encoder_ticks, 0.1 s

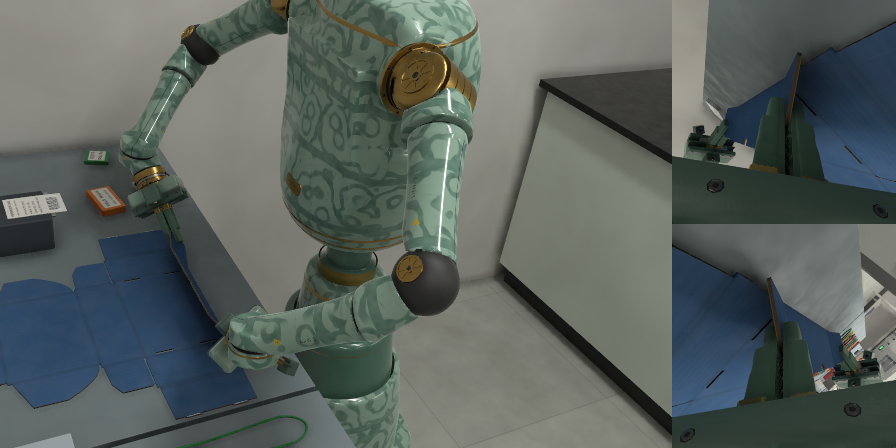R joints 39 52 -79 90 132 -54 135, 323 -165 48, -16 76 -63, -83 24 50, 2. L joints 43 54 -85 91 135 -50 132, 322 168 48, -15 -76 -63, 83 26 -50, 2. Torso joints 399. Base. Camera 731 1132 945, -44 -73 -52, -88 45 12
2493,2645,1149,3072,3550,1437,3586,2,2538,2658,1078,3080,3587,1482,3550,2,399,0,0,2048

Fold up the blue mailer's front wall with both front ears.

2569,2601,1078,2994,3635,1355,3771,0,2602,2611,1024,3006,3659,1395,3746,0,399,0,0,2048
